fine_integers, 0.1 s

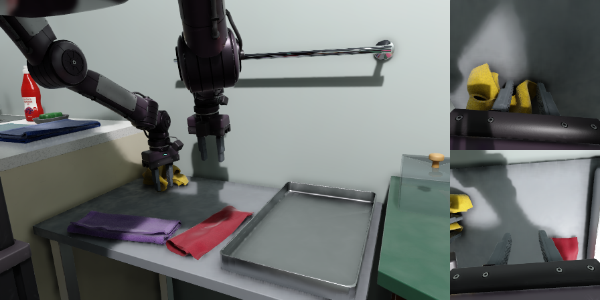R 552 21 851, 14 0 -99, 0 -100 0, 45. L 562 212 738, 3 1 -100, -95 32 -3, 38. Base. Camera -257 -432 1104, 86 44 -25, 44 -90 -4
55245,2068,85136,-31312,-17,-2160,4476,56208,21195,73806,-18179,25237,-225,3752,0,0,0

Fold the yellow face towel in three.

55257,2063,85127,-31313,-16,-2153,4477,56269,21216,73543,-18177,25229,-226,3253,12,0,0
